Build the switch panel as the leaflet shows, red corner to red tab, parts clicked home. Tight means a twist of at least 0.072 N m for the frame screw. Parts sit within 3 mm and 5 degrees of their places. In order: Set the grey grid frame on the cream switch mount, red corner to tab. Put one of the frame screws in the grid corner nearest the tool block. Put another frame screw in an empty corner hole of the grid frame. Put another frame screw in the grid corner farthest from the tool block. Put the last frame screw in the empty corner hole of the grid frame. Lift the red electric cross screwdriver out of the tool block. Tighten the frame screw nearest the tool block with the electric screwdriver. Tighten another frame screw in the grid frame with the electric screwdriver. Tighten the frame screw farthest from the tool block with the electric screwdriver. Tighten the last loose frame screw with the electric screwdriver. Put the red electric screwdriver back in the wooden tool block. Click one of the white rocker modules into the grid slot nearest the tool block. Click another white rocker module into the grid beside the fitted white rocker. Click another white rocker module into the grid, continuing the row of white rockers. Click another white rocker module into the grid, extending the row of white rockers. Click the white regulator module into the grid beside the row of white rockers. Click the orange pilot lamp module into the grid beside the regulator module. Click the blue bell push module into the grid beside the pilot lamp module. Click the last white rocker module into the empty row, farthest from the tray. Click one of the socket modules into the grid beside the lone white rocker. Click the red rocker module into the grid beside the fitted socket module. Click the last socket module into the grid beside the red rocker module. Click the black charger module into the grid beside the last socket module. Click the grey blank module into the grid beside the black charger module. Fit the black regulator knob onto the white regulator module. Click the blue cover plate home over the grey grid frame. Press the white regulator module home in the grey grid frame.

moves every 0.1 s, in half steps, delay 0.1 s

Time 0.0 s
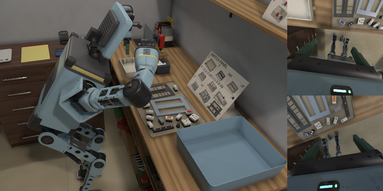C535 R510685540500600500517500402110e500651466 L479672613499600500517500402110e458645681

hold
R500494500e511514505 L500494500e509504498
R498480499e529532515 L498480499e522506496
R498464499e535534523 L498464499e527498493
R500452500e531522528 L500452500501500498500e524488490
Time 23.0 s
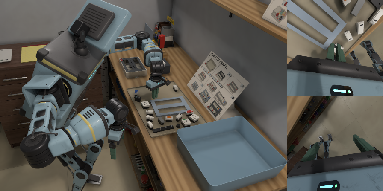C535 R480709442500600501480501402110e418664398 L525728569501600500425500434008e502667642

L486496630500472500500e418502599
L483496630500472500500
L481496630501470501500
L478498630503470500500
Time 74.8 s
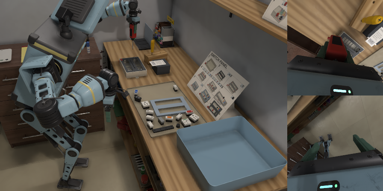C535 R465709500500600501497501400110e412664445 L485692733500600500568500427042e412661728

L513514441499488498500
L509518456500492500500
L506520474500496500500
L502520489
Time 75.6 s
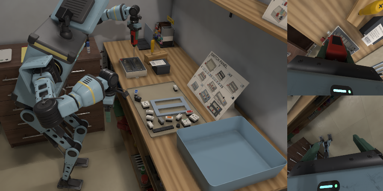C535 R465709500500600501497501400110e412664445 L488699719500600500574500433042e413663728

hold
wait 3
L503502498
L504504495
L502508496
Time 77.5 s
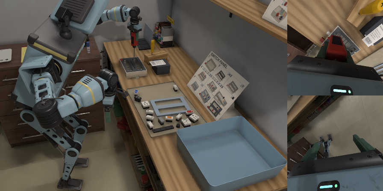C535 R465709500500600501497501400110e412664445 L488701719500600501574500433042e414663728

hold
L500518500
hold
hold
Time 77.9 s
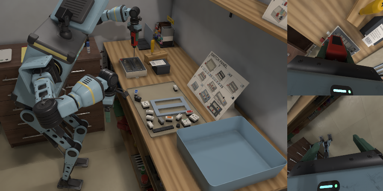C535 R465709500500600501497501400110e412664445 L488702719500600501574501433042e414663728

L500518500
hold
hold
L501518502
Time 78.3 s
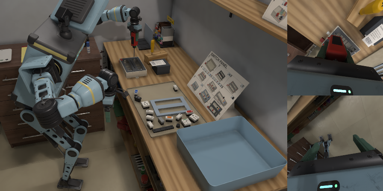C535 R465709500500600501497501400110e412664445 L488702719500600501574501433042e414663728

hold
L500518500
L500520500
hold
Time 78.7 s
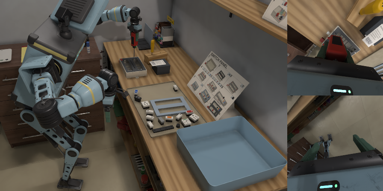C535 R465709500500600501497501400110e412664445 L488702719500600501574501433042e414663728

hold
hold
hold
hold
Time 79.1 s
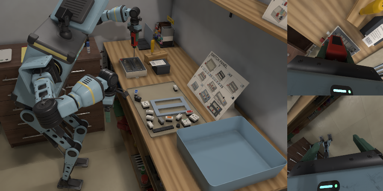C535 R465709500500600501497501400110e412664445 L488702719500600501574501433042e414663728

hold
hold
hold
hold
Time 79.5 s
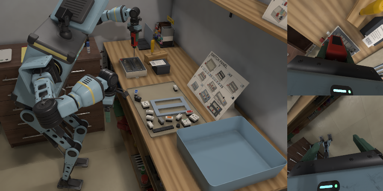C535 R465709500500600501497501400110e412664445 L488702719500600501575500434042e414663728

hold
hold
hold
L500516500
hold
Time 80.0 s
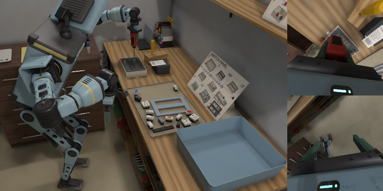C535 R465709500500600501497501400110e412664445 L488702719500600501576500435042e414663728

hold
L500510500498502501500
L500504500498498501500
L500500500
L500494500
L499486498
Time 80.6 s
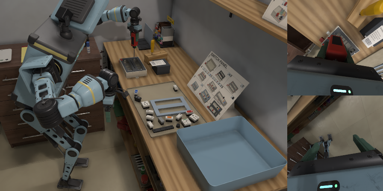C535 R465709500500600501497501400110e412664445 L488702719500600500576500435042e414663728

L499476498
L492466496
L481472493
L461476488500502500500
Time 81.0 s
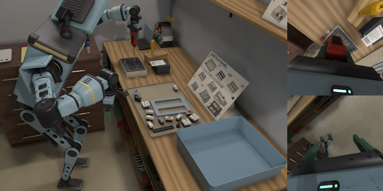C535 R465708500500600501497501400110e412664445 L487698718500600500576500435042e414663728

L442482481
L434488477500502500500
L437494478500502500500
L453504484
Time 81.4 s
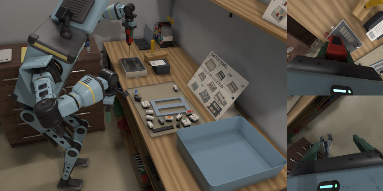C535 R465709500500600501497501400110e412664445 L476695715500600500575500434042e405664730

L472514490
L488520496
L497518499
L500510500
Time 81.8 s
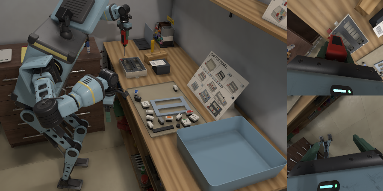C535 R465709500500600501497501400110e412664445 L469697713500600500575500434042e399667732

hold
hold
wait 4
L499504498
L499508498
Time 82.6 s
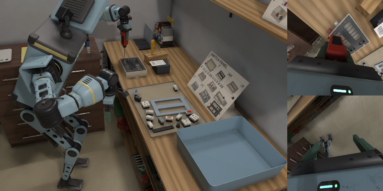C535 R465709500500600501497501400110e412664445 L469699713500600500575500433042e398667732

L500510500
L500510500
L500512500
L500512500
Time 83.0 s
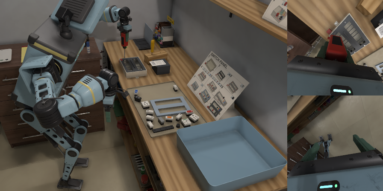C535 R465709500500600501497501400110e412664445 L469701713500600500575500434042e398667732

L500514500
L501518502
hold
hold
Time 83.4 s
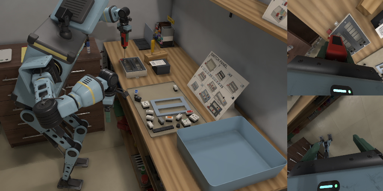C535 R465709500500600501497501400110e412664445 L469701713500600501575500434042e398667732

hold
L500520500
hold
hold
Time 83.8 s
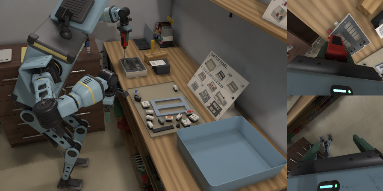C535 R465709500500600501497501400110e412664445 L469701712500600501575501434042e398667732

hold
L499520503
hold
hold
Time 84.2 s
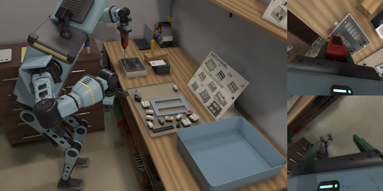C535 R465709500500600501497501400110e412664445 L469702712500600501575500434042e398668732

L501520502
hold
hold
hold
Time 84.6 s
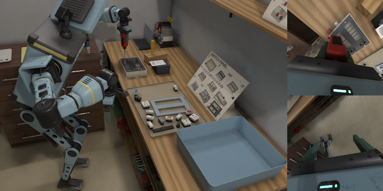C535 R465709500500600501497501400110e412664445 L469702712500600501575500434042e398668732

L501520502
hold
hold
hold
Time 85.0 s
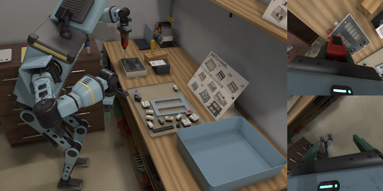C535 R465709500500600501497501400110e412664445 L469702713500600501575500434042e398668732

L501520502
hold
hold
L501520502
